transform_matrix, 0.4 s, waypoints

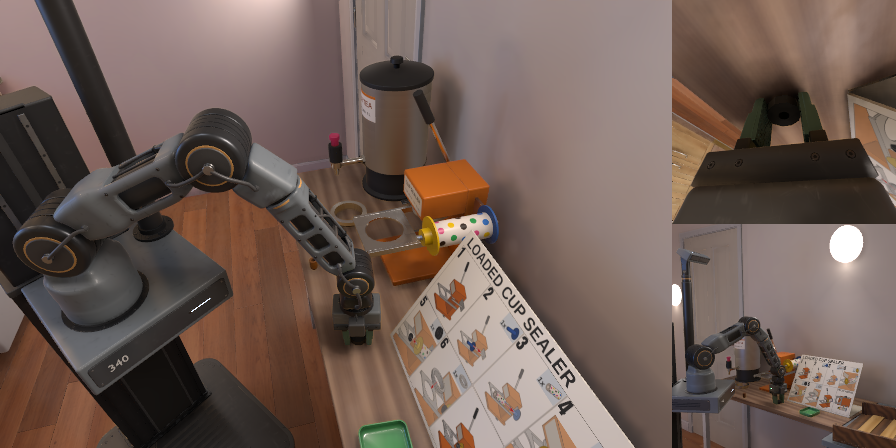R 402 336 817, 1 0 -100, 76 65 0, 35. Base. Camera 783 -74 1585, -55 54 -63, 73 68 -6
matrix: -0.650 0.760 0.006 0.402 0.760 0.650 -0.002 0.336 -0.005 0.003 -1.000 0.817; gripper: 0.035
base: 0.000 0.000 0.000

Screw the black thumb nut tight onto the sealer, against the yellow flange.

matrix: -0.673 0.689 0.269 0.405 0.739 0.610 0.285 0.365 0.033 0.390 -0.920 0.892; gripper: 0.029
